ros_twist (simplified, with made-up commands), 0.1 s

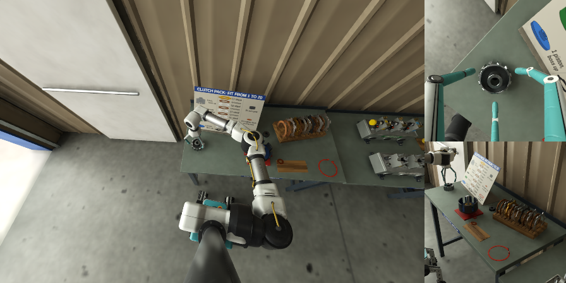R 495 218 74, 0 0 -100, 41 -91 0, 108, tips 0 -60 199, 52 30 200, -52 30 199. Base. Camera 40 10 1117, 42 8 -91, 20 -98 0

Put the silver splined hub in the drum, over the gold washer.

twist: {linear: {x: -0.001, y: 0.003, z: -0.080}, angular: {x: 0.00, y: 0.00, z: 0.00}}
gripper: {position: 0.108}
thumb: {thumb_x: 0.000, thumb_y: 0.000, thumb_z: 0.000}
index: {index_x: 0.000, index_y: 0.000, index_z: 0.000}
middle: {middle_x: 0.000, middle_y: 0.000, middle_z: 0.000}
cmd_vel: {linear: {x: 0.000, y: 0.000}, angular: {z: 0.00}}
